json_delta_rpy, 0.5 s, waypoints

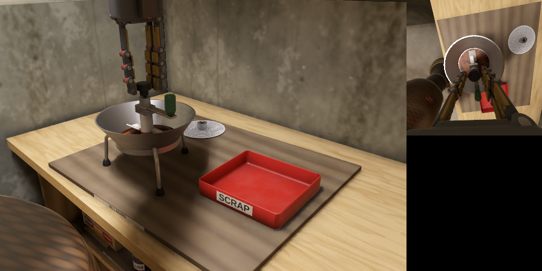R 567 84 214, 0 0 -100, 90 -45 0, 40. Camera -39 -300 405, 84 35 -40, 38 -93 -2

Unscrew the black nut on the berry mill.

{"arm": {"position": {"x": 0.3, "y": 0.1, "z": -0.1}, "rotation": {"roll": 0.0, "pitch": 0.0, "yaw": 0.1}, "grip": 0.14}}
